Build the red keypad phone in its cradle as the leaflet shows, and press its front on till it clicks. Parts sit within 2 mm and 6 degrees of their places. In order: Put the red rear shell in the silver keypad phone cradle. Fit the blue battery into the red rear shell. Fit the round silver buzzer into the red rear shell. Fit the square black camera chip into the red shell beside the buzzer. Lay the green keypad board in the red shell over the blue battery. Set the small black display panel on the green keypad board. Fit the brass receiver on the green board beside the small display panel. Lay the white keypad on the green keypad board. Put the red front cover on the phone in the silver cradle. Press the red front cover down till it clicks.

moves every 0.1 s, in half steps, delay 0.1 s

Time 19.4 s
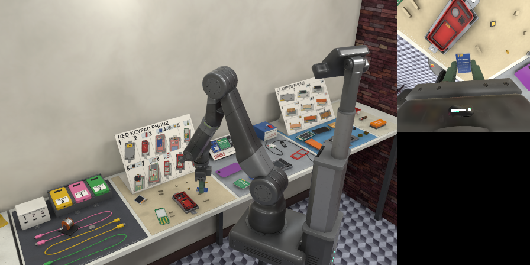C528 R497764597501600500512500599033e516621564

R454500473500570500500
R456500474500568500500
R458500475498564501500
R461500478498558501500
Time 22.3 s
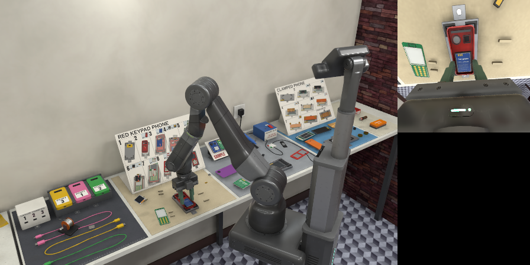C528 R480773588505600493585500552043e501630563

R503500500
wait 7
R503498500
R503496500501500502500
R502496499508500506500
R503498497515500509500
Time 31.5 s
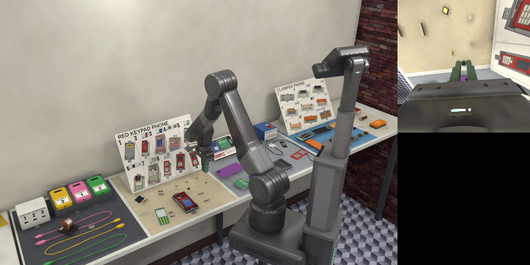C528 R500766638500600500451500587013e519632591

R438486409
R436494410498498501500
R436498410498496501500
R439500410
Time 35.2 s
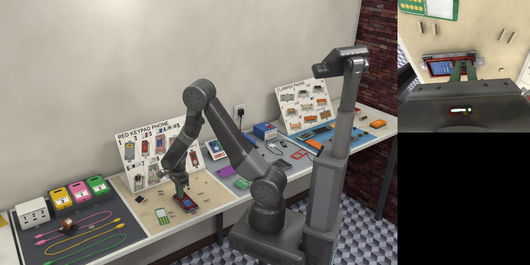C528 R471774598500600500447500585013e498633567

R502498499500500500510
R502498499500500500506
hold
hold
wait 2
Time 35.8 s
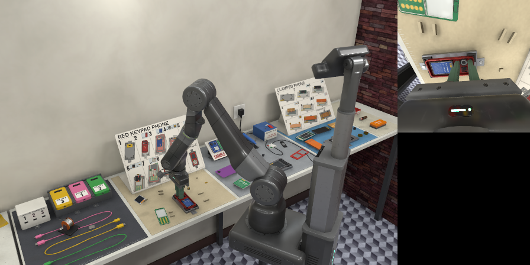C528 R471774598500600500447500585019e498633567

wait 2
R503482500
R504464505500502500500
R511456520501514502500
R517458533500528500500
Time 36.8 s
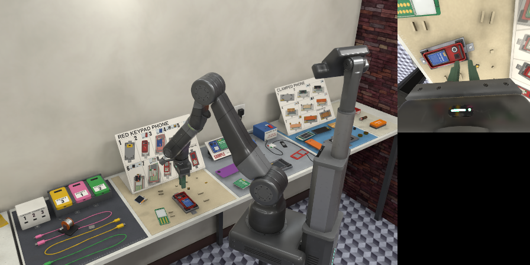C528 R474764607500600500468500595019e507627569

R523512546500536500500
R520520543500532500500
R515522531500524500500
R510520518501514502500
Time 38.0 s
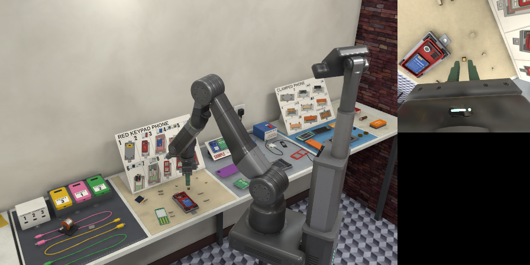C528 R480771620499600500499500600019e506633579

R500530500
R502526499
R502520499
R502514499
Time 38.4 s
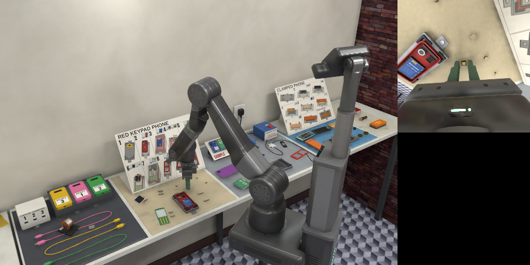C528 R480777620500600500499500600019e503636582

hold
R502502499
hold
hold
R500498500499500498490
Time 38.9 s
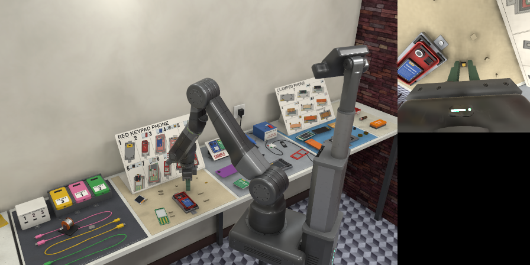C528 R480779620499600500499500600019e502638582

hold
hold
hold
R500498497501500502497
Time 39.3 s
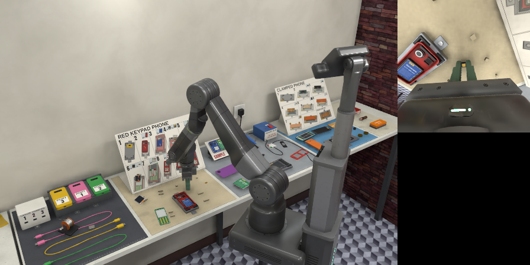C528 R480778620500600500499500600011e501638583

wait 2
R502500499
hold
R502496499
R502482499
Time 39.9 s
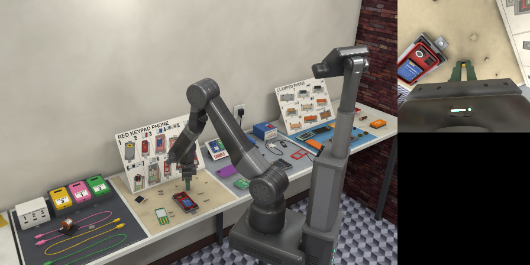C528 R480778620500600500499500600011e501638582

R502464496
R497448484500490500500
R493442472500478500500
R492448462500470500500
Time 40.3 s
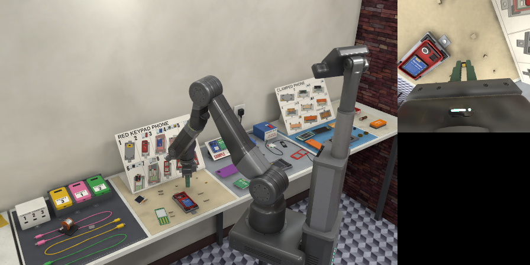C528 R479772619500600500497500600011e505633579

R491460458500466500500
R488478458500464500500
R488492458499464498500
R489500455500464500500
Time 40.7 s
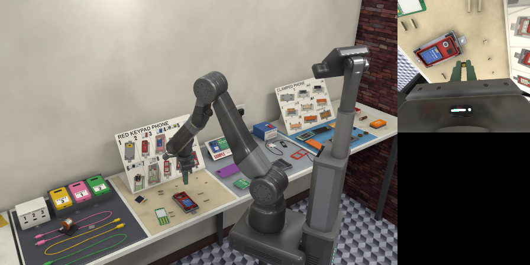C528 R477764611500600500473500596011e508627571

R490502456500466500500
R493504464500474500500
R497508477500482500500
R498512488
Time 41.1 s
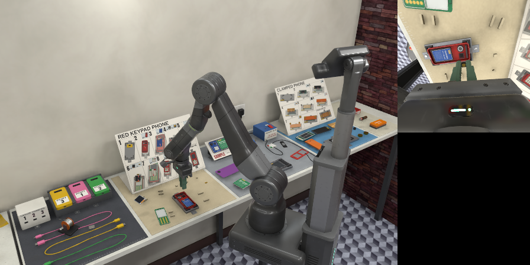C528 R475764602500600500451500587011e507626566

R499514496
R502510499
hold
hold
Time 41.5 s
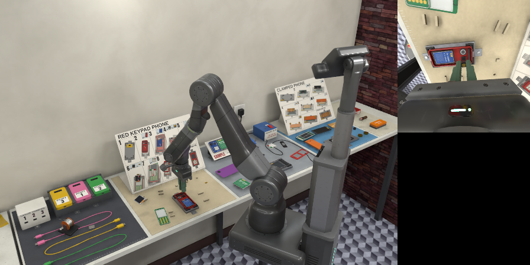C528 R474767601500600500448500585011e505628566

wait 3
R502498499
hold
hold
R502514499
R502526499
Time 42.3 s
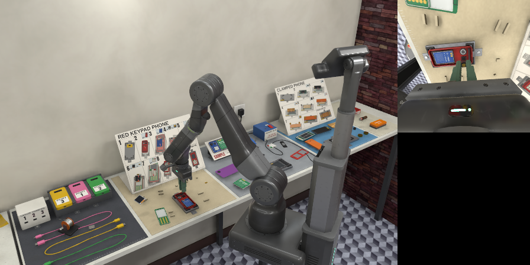C528 R474767601500600500448500585011e505628566

R502530499
R502524499
R502516499
R502512499
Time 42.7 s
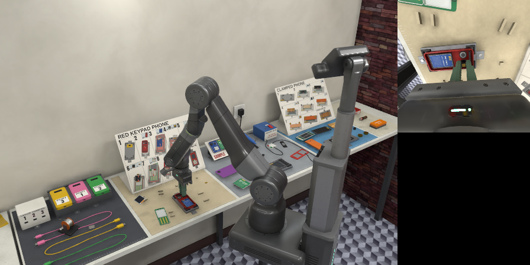C528 R474773601500600500448500585011e501631568

hold
hold
hold
R502500499500498500506
hold
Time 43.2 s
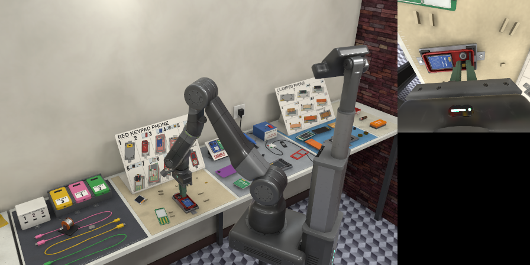C528 R474774601500600500448500585011e500632569

hold
hold
hold
hold
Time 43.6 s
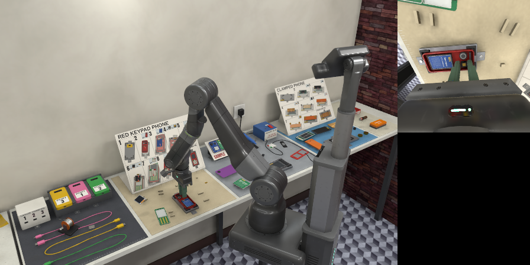C528 R474774600500600500447500585017e500632569

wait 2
R502482499
R496464493500502500500
R481456471500506500500
R467458447500510500500
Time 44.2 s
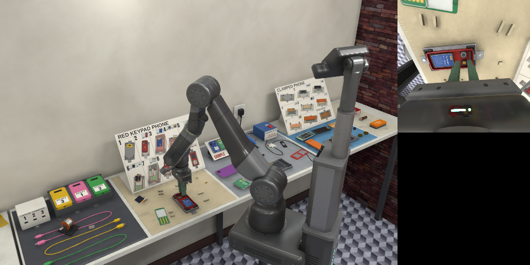C528 R474770599500600500448500585017e502630567

R450468427500514500500
R444478417500518500497
R441496413500518500500
R444510417498516501500
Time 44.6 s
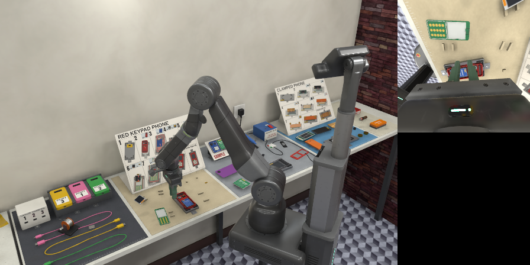C528 R463764584501600500458500591017e502627556

R451518429498514501500
R463520445498510501500
R476518465500506503500
R489518480
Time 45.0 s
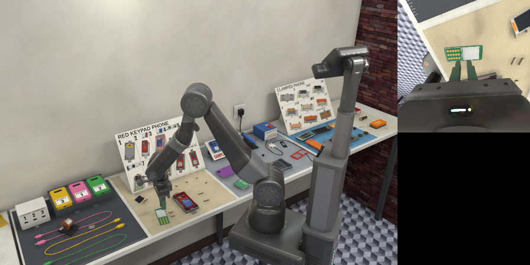C528 R453768570500600500466500594014e496630547

R498516491500502500500
R502514499
R501508502
hold
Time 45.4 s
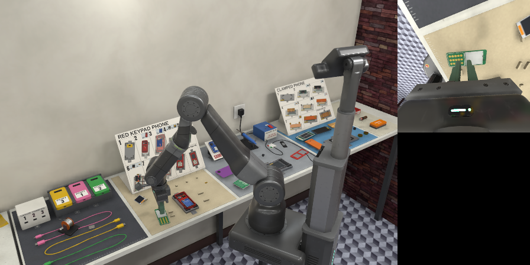C528 R452771568500600500467500595014e493632546

hold
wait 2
R504512502
R504524502
R504528502
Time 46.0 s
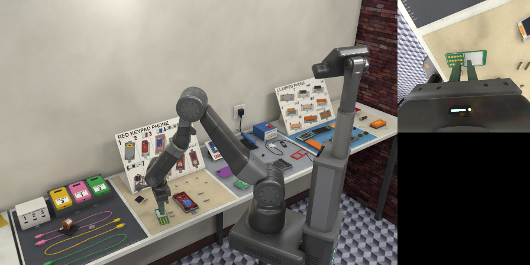C528 R452773569500600500467500595014e492633546

R504526502
R504520502
R503514500
R500506500
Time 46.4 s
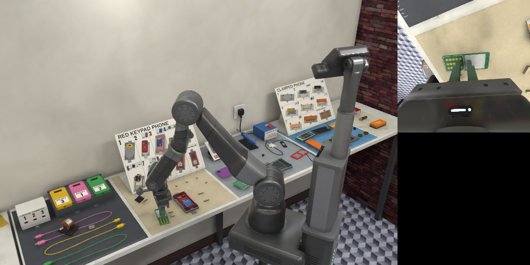C528 R452778569500600500467500595014e488637547

hold
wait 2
R503500500498500501486
hold
R503500500500500500500
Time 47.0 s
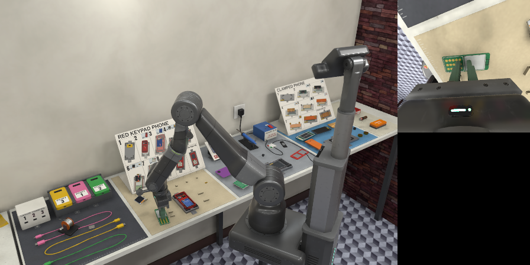C528 R452779569500600500467500594014e487637547

hold
hold
hold
R503484500
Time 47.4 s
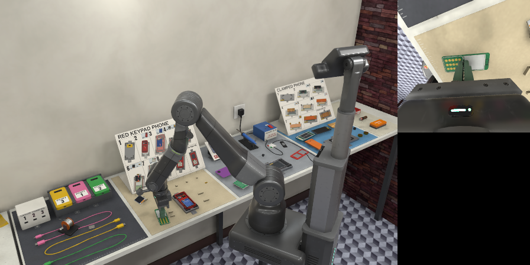C528 R452779569500600500467500595002e487637547

R504468502
R519450513500496500500
R534442526500492500500
R551442543500488500500
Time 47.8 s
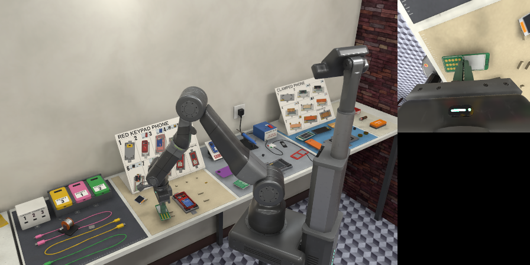C528 R455772571500600500465500594002e492633547

R564452556500484500500
R573474564500480500500
R575492563500480500500
R565502553502484499500
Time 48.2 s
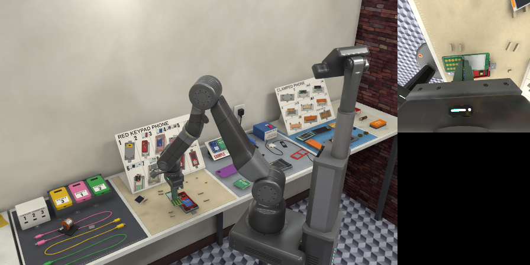C528 R468764583500600499454500589002e504625553

R550504542502488499500
R532506526
R519510513500496500500
R509514505
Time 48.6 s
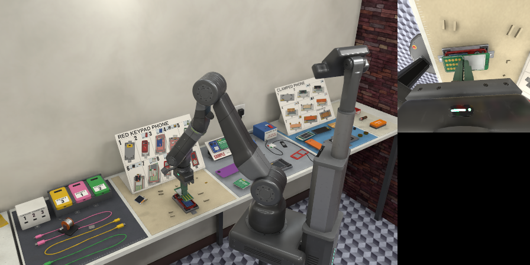C528 R477765591500600500448500585002e507624560

R504514502
R502508499
hold
hold
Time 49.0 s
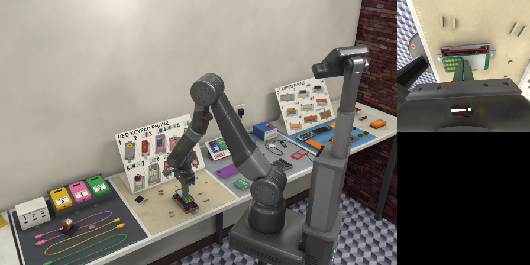C528 R478767591500600499447501585002e506626561

hold
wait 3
R502512499
R502526499501502502500
R502528499
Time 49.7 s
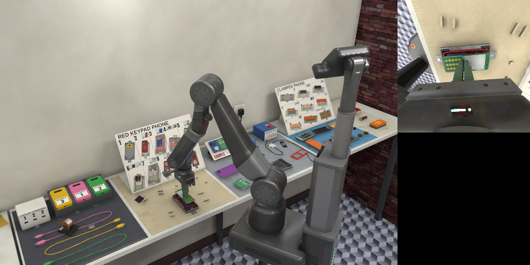C528 R478769591500600500447500585002e505626561

R502522499
R502516499
R503512500
hold
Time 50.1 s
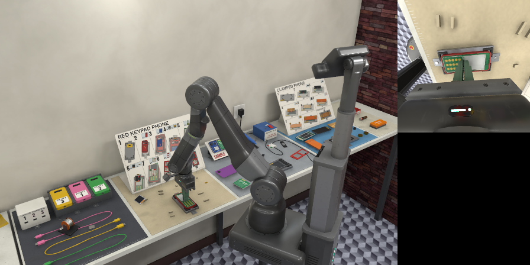C528 R478774591500600500448500585002e501630563

hold
hold
R502502499500500500510
R502502499500500500507
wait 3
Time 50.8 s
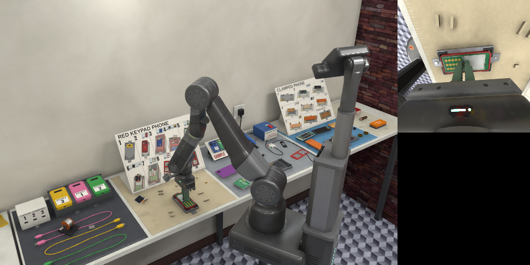C528 R478774591500600500448500585011e500630563

hold
hold
hold
R502486499
R494470499
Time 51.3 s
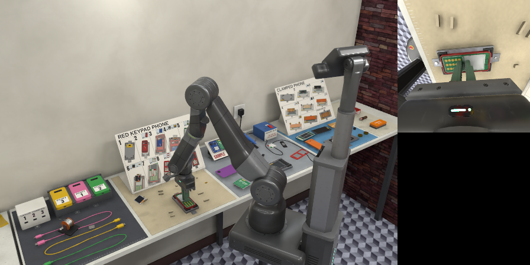C528 R478774591500600500448500585008e500630563

R473460502503496497500
R447462505506492492504
R423468507508488488500
R408474508508486488526
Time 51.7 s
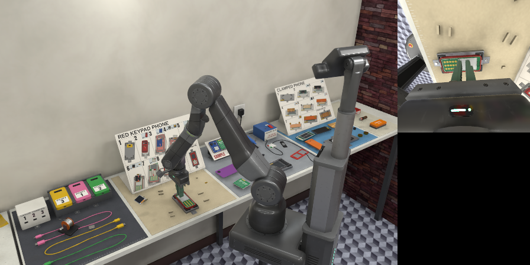C528 R470766592503600503444499583008e503627560

R401484509508486488500
R400492510510488487540
R400498510511488488527
R401502509511486488509
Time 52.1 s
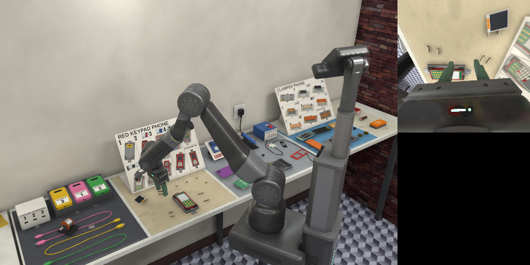C528 R448763594513599510437500577056e493634557

R405508508511486488500
R410514510511488491500
R424516508508490494500
R443514506506492495500
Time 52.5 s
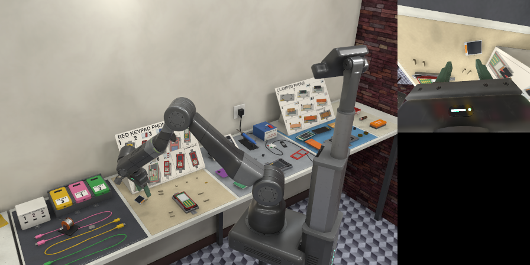C528 R428766596519596519430500571057e480646555

R467512504
R483514501503498500500
R493514501
R500514500
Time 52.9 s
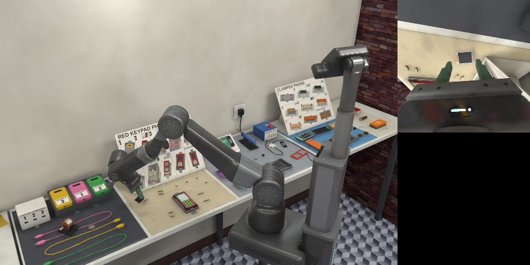C528 R421769596521595522427500569057e474654554

R501508502
hold
R503498500
hold
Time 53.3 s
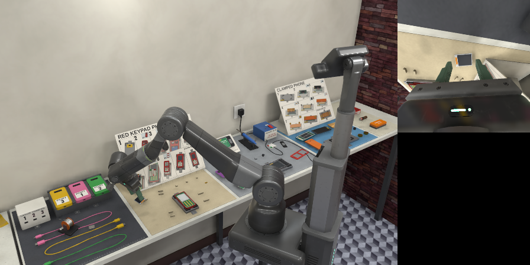C528 R421771596520595522427499569057e473655554

hold
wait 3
R507508505
R509520508
R510526510
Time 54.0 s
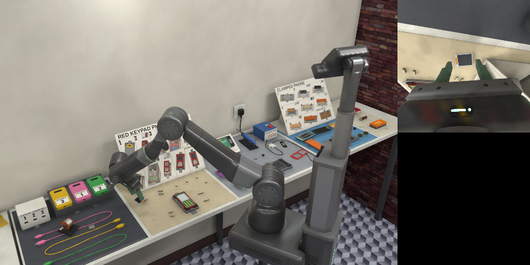C528 R422772597520595522427499569057e473655554

R509524508
R508520506
R507514505
hold
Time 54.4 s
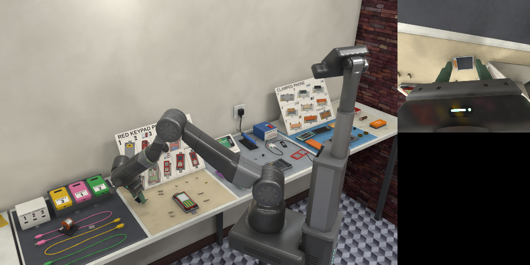C528 R423777598520595522427499569057e472658556

R503500500
hold
hold
R503498500500500500487
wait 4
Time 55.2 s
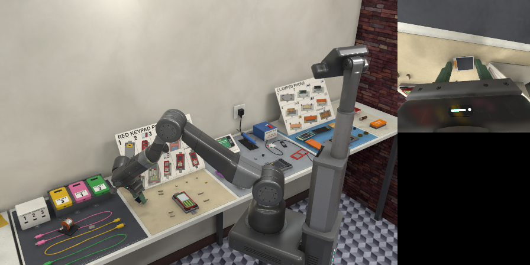C528 R423777599520595523427499569057e472658556

hold
hold
R500498500500500500496
hold
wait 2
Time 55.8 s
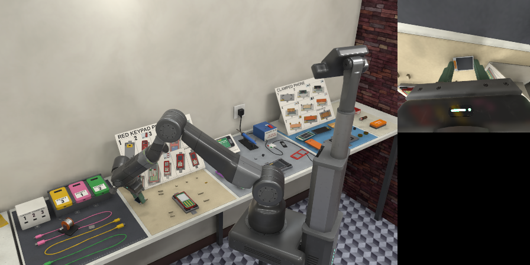C528 R423777599521595522427499569047e471659556

R504482499
R510464500
R533450499495504504500
R561450499492508506500
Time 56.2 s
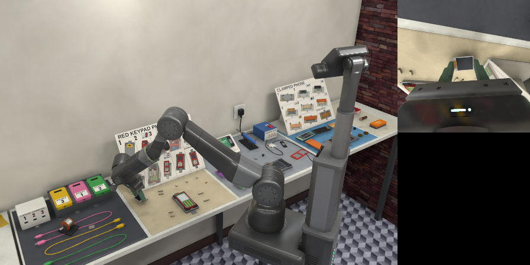C528 R424773598520595522428499569047e473656556

R584452498489512512500
R600462495487514513500
R607476495487516513500
R610490495487516513500
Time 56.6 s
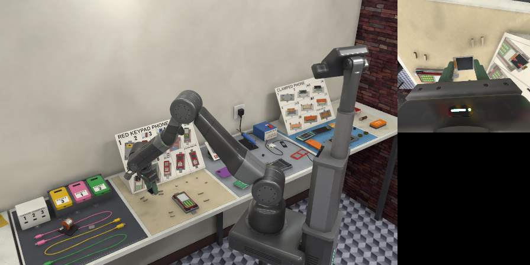C528 R440765598514598514433499574047e486640558

R610498495487516513500
R606502496489516515500
R593502496490514513500
R576502497492510509500
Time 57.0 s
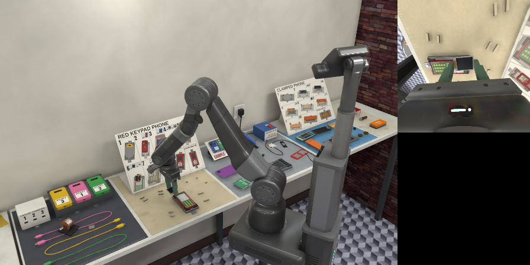C528 R465764597504600503444499583047e500629561

R551506496497506505500
R532510497497504503500
R514512499
R504514499
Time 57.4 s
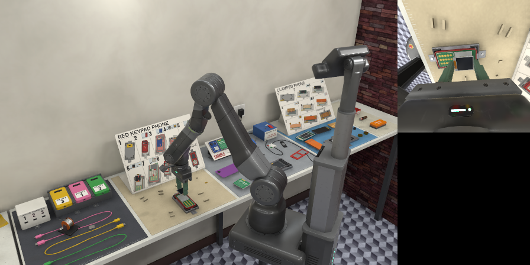C528 R475766597500600500447500585047e506626563

hold
R502502499
hold
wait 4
R502510499
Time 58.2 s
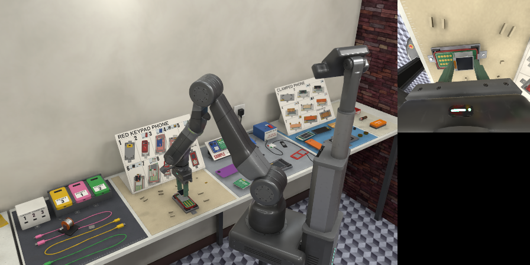C528 R475767597500600500447500585047e504627564

R502522499501502502500
R502524499
R502520499
R502514499
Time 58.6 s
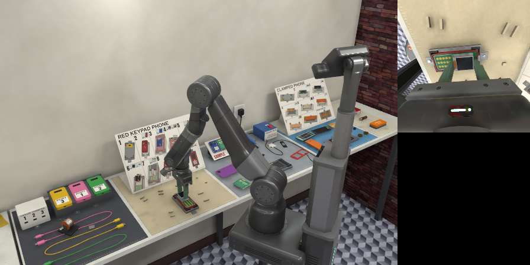C528 R475771597500600500448500585047e502629565

R502510499
hold
R502502499
hold
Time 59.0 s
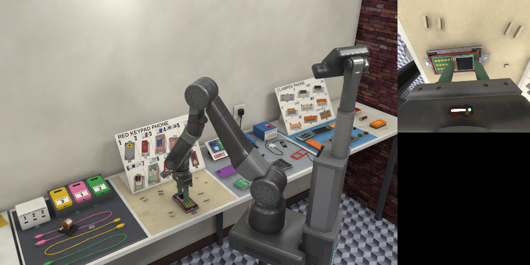C528 R475773597500600500448500585047e500631566

hold
R502498499500500500510
R502498499500500500506
hold
hold
